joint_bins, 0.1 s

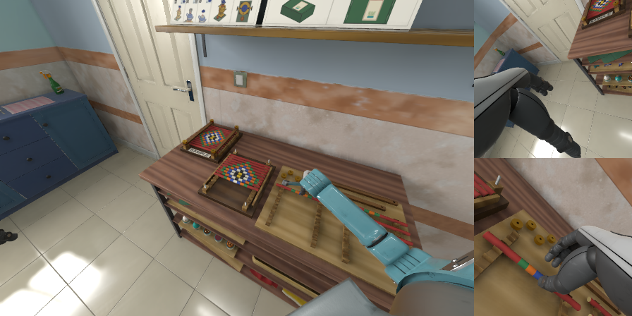R joints 3 37 -3 106 -3 -78 63, 440 -466 865, 8 -10 -99, 64 -76 13, 27, tips 15 26 125, 24 68 126, 6 68 125. L joints 119 93 -105 142 68 -73 52, 367 336 1105, 0 0 -100, -100 0 0, 96, tips 15 12 123, 21 -106 124, 4 -106 125. Torso joints 367. Base. Head -22 41. Camera 127 -31 1432, 70 -28 -65, -37 -93 0

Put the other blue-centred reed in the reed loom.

126 126 127 123 125 136 130 39 128 128 128 128 128 128 128 124 128 128 128 128 128 128 128 128 255 128 128 128 128 128 128 128 128 128 128 128 128 128 128 128
